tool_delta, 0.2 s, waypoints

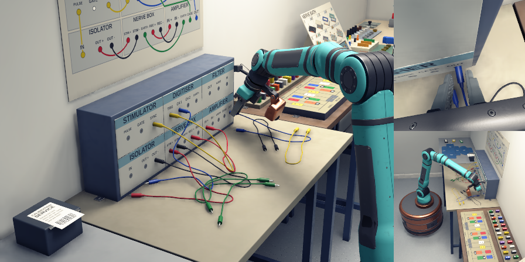R 129 693 1871, -44 86 27, 52 0 85, 22. Camera 760, -1 38 93, 100 2 0

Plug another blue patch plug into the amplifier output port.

R500501497500500500500
